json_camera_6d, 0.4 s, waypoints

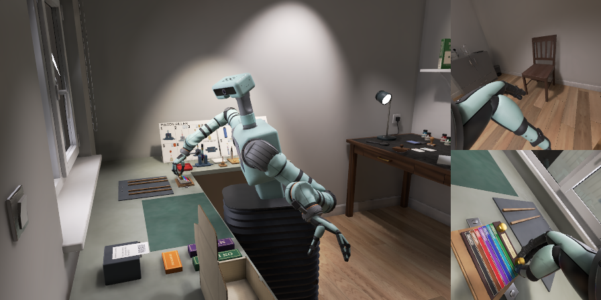R -273 139 1982, 3 97 25, -83 16 -53, 10, tips 12 27 104, 20 49 105, 5 50 105. L 296 303 967, -16 93 -33, -94 -4 34, 81, tips 13 10 103, 18 -89 104, 3 -90 105. Base. Camera 649, -2 -97 -24
{"right": {"position": [-0.273, 0.139, 1.982], "rotation": [0.556, 0.198, -0.808, -0.831, 0.162, -0.532], "gripper": 0.010, "thumb": [0.012, 0.027, 0.104], "index": [0.020, 0.049, 0.105], "middle": [0.005, 0.050, 0.105]}, "left": {"position": [0.296, 0.303, 0.967], "rotation": [-0.300, -0.362, -0.883, -0.941, -0.041, 0.336], "gripper": 0.081, "thumb": [0.013, 0.010, 0.103], "index": [0.018, -0.089, 0.104], "middle": [0.003, -0.090, 0.105]}, "base": [0.000, 0.000, 0.000]}

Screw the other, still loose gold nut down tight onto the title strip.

{"right": {"position": [-0.272, 0.141, 1.980], "rotation": [0.164, 0.239, -0.957, -0.986, 0.065, -0.153], "gripper": 0.000, "thumb": [0.013, 0.032, 0.102], "index": [0.019, 0.045, 0.104], "middle": [0.005, 0.045, 0.103]}, "left": {"position": [0.296, 0.303, 0.967], "rotation": [-0.300, -0.362, -0.883, -0.941, -0.040, 0.336], "gripper": 0.081, "thumb": [0.013, 0.010, 0.103], "index": [0.018, -0.089, 0.104], "middle": [0.003, -0.089, 0.105]}, "base": [0.000, 0.000, 0.000]}
